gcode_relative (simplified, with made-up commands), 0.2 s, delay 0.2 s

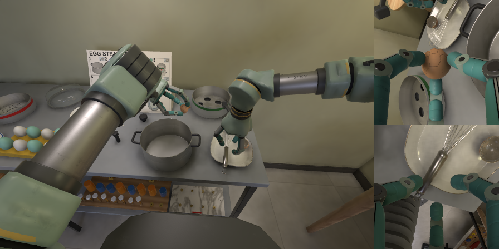R 493 -125 101, 3 0 -100, -16 -99 0, 40, tips 0 -28 147, 24 14 147, -24 14 147. L 595 56 179, -15 -83 -54, -80 42 -42, 33, tips 0 24 147, 21 -12 147, -21 -13 146. Base. Head 4 44. Camera 109 5 566, 71 5 -70, 7 -100 0

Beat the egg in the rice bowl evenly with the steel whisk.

T1 G91 G1 X0.2 Y0.4 Z-19.6 A0.0 B0.0 C0.0 S39.8
T2 G91 G1 X0.0 Y0.0 Z0.0 A0.0 B0.0 C0.0 S17.6
